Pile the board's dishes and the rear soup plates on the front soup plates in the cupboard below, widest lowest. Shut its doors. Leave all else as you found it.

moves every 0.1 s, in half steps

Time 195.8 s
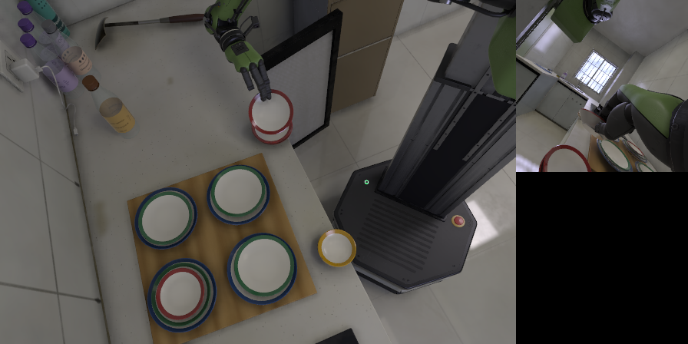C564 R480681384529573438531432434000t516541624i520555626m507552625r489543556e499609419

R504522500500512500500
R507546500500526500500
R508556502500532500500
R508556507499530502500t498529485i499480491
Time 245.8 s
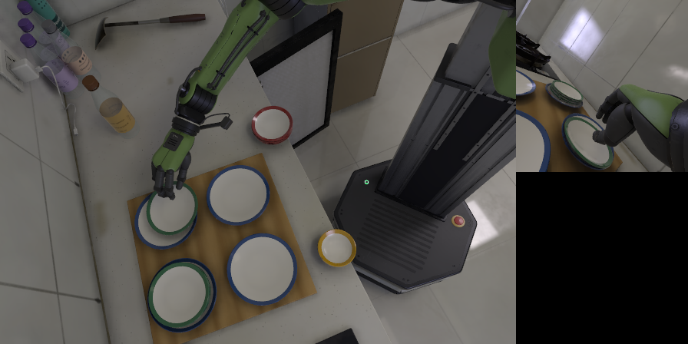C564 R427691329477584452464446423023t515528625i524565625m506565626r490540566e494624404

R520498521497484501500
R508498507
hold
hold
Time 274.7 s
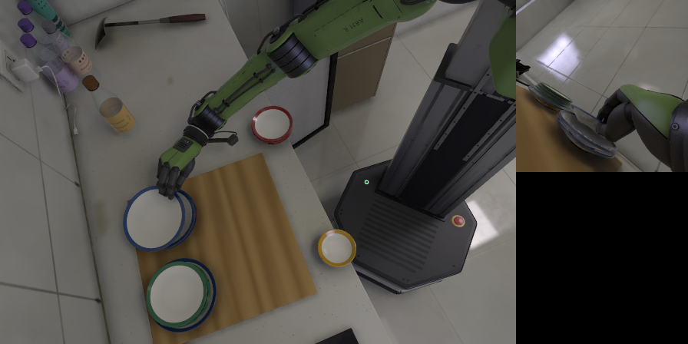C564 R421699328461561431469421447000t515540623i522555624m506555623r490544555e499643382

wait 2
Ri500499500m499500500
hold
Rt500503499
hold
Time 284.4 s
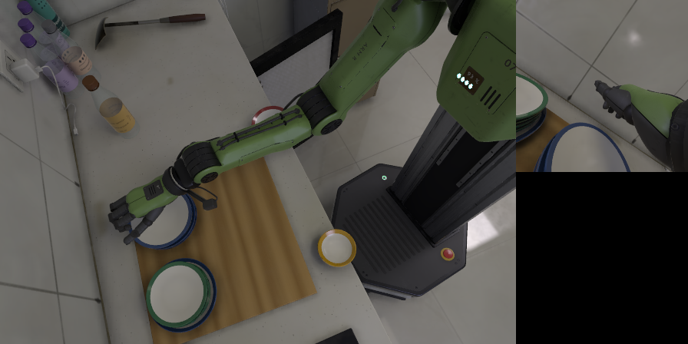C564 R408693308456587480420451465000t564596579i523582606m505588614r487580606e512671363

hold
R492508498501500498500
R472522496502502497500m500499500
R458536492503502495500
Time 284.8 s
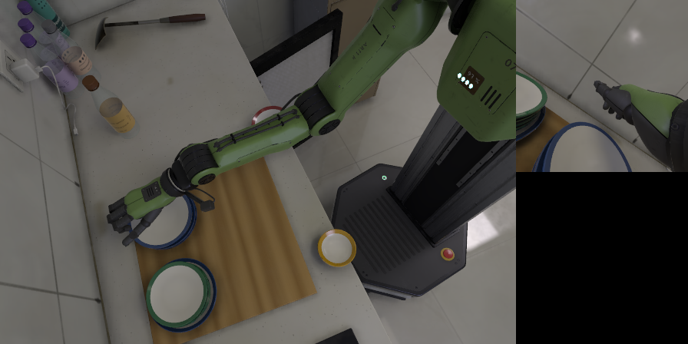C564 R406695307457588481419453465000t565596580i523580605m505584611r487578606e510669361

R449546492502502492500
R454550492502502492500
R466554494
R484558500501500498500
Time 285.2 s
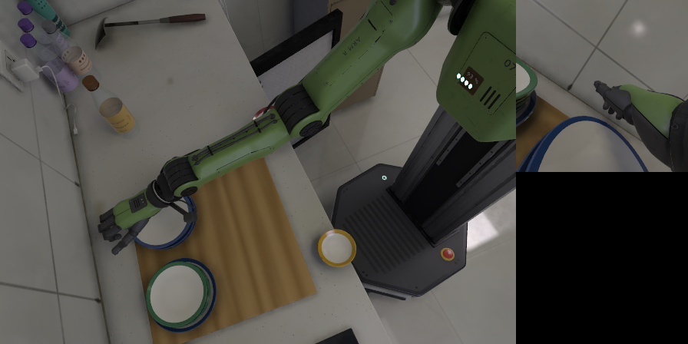C564 R397705306460590483417457465000t565596580i523580605m505584611r487578606e500660355

R500556504501500498500
R510544506
R519522506
R531508511
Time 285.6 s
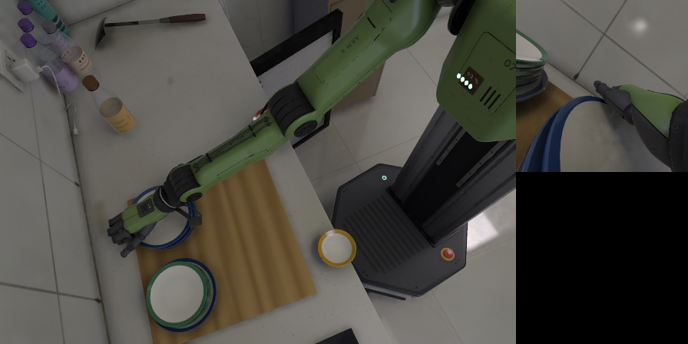C564 R398715307461591483416458465000t565596580i523580605m505584611r487578606e499658354

R538500515
R547500518500498500500
R562500520
R574500524500498500500
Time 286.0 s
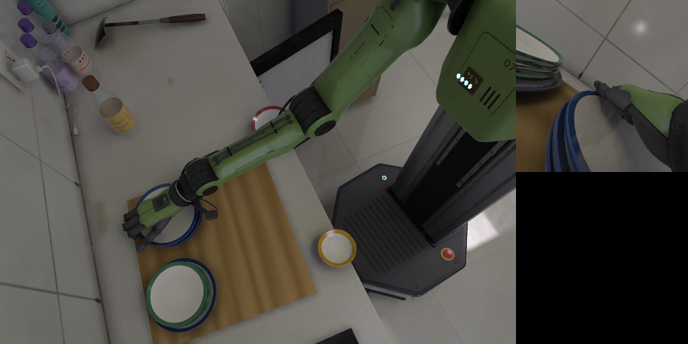C564 R408715310461591483417458464000t565596580i523581605m505584611r487579606e511670362

R577498526500498500500
R576498525500498500500
R574500524500498500500
R574500524500496500500
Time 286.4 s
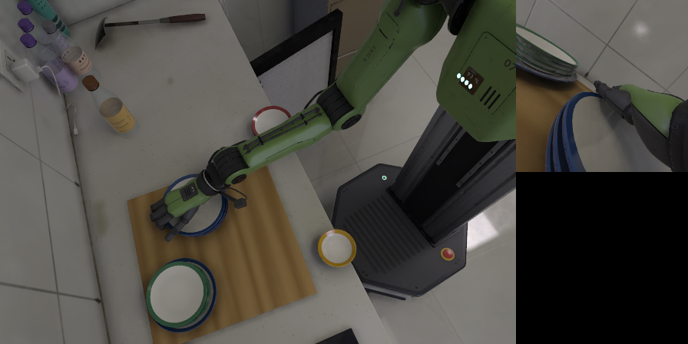C564 R424715316462591483417458463000t565596580i523581605m505584611r487579606e526679371

R576500525r500498500
R576500525499496502500i500498500
R576500525
R576500525500496500500
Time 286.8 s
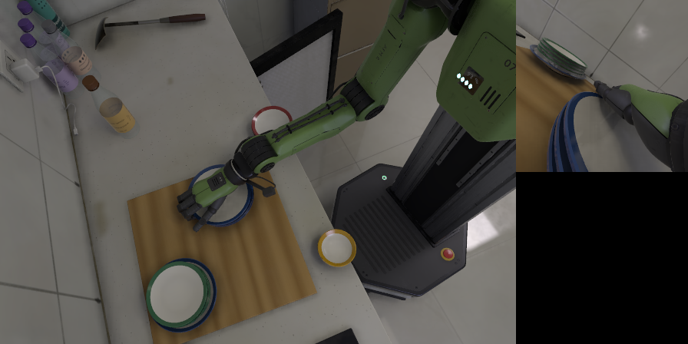C564 R440715321462590481419457461000t565596580i523580605m505584611r487579606e541684379

R576500525
R572500523500496500500
R569500521r501498499
R558500519500498500500
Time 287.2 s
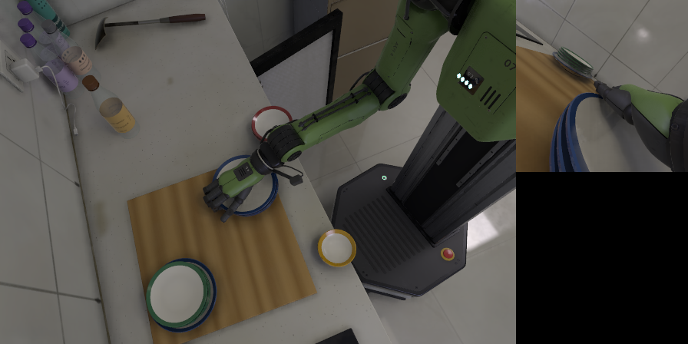C564 R456715326462591481419458458000t565596580i523580605m505584611r487579606e554685387

R544500516500498500500r501497499
R518494505
R489482491i500500499
R481458489r500498499
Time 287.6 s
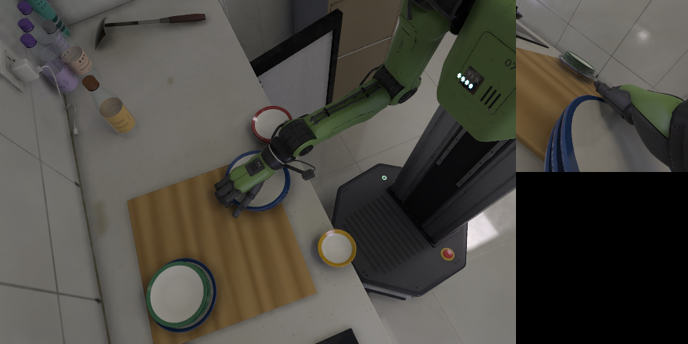C564 R460713327463591480420458458000t565596580i523579605m505584611r488577605e558685388

R494430499499502502500i500501500r499501500
R518416513497500505500
R541418521495498509500r499502501
R549432523495498509500
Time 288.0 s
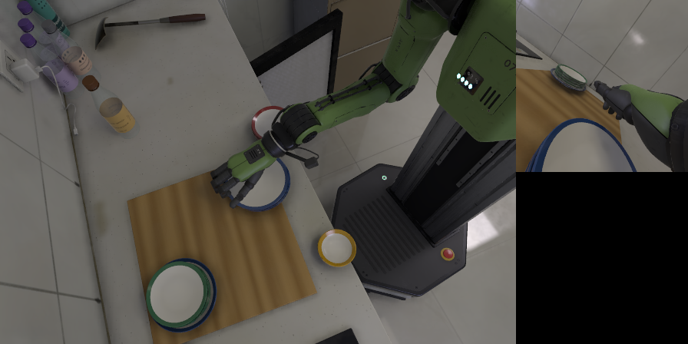C564 R463697329459589479421454459000t565596580i523580605m505584611r487578606e559684392

R542448519496498507500r500501500
R527468513497498505500
R511486504
hold
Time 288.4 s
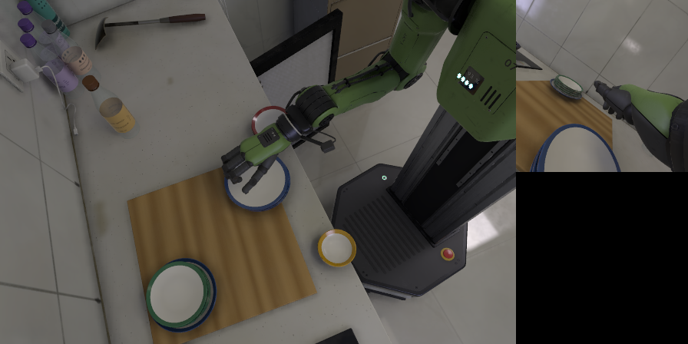C564 R469689332456587476424450459000t565596580i523580605m505584611r487578606e563683398

hold
R500502500
hold
hold
R499502502
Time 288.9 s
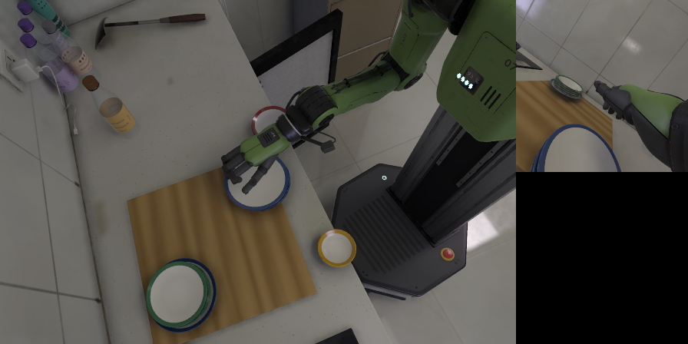C564 R469689332456587476424450459000t565596580i523580605m505584611r487578606e563683398

hold
hold
hold
Rt502498501i500501502
Rt511480513i500506511m500503503r500495499
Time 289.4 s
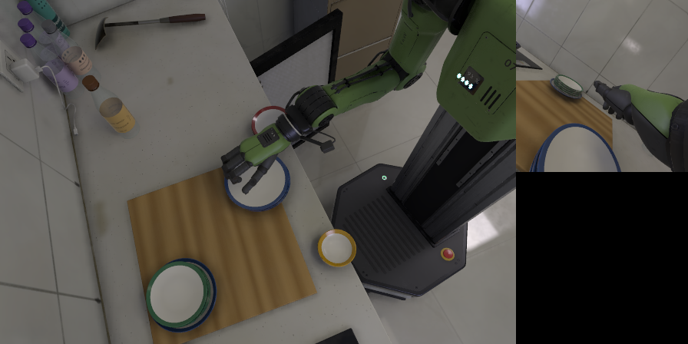C564 R469690332456587476424450459000t566595581i523581606m505584611r487578606e563683398

Rt507449532i500515519m501510509r501480491
Rt480420542i501522516m501517512r502467476
Rt443413532m502517510r503469465
Rt448438515i500507502m501509505r502481471
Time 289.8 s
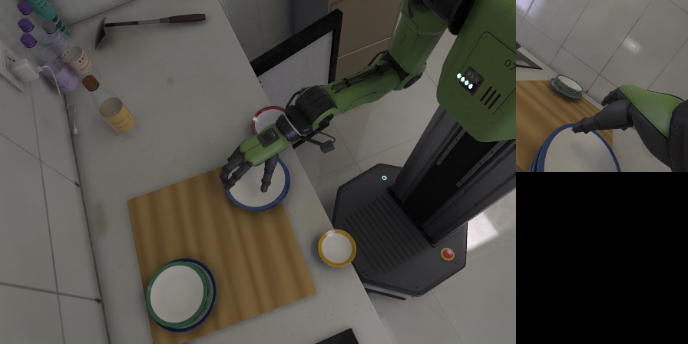C564 R469690332456587476424450459065t553522624i524603624m506601623r488547584e563683398

Rt464466500i500503500m501506502
Rt487487497r501498494
Rt493495498
R500498500
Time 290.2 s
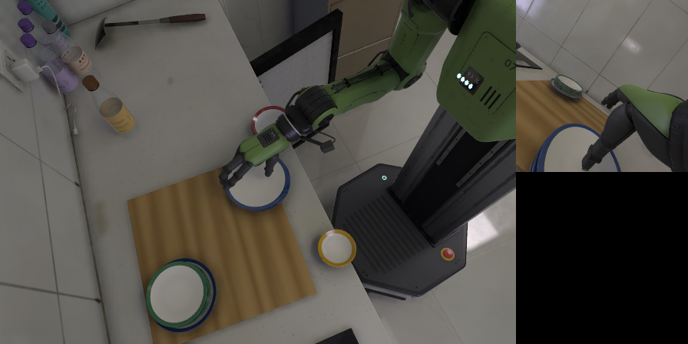C564 R469690332456587476424450459096t516488623i524606624m507606625r490540567e563683398

R500490500e502488501
R500474500e502472501
R501458498e500460500
R501448498e498458499
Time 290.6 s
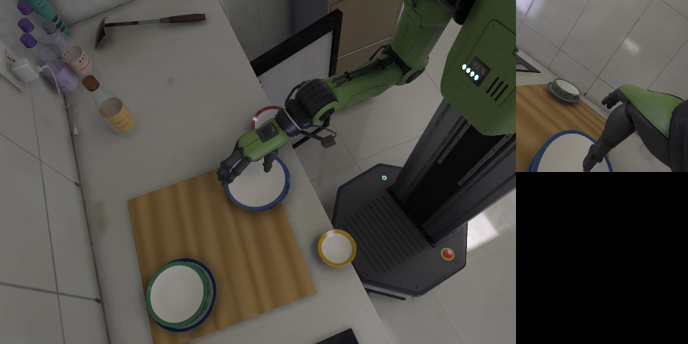C564 R469684332456587476424450459096t515488623i524606624m507606625r490540567e563678398

R500448500e497458501
R500454500e499458502
R500458500e500458500
R500460500e502458501
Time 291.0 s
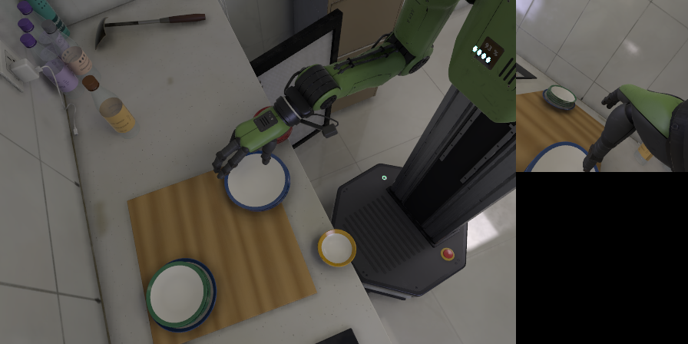C564 R469673332456587476424450459096t515488623i524606624m507606625r490540567e563668398

R500468500e503458502
Re506472501
R500498500
hold
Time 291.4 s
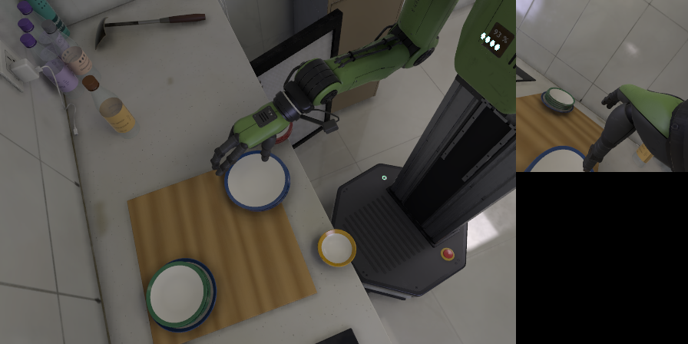C564 R469670332456587476424450459096t515488623i524606624m507606625r490540567e563662398

hold
hold
R513512514496496507500t500507502i500497501m500497500
R526526531492490514500t500515502i500488501m500488500
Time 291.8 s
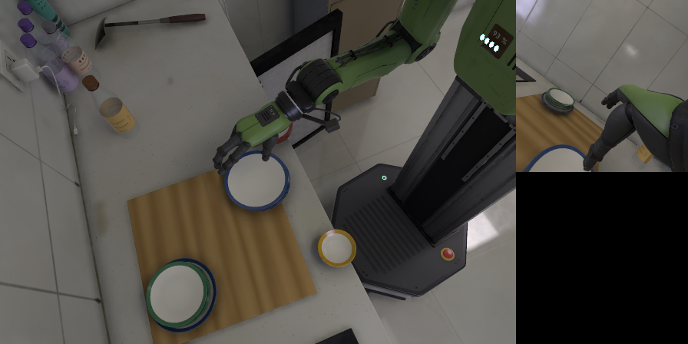C564 R470671333455586475425448458096t515489623i524606624m507606625r490540567e565662401

R532532544490484517500
R532532544490480517500t500510500i500488500m500488500
R530534540488476516500i500489500m500488500
R529534538487476515500i500488500m500488500
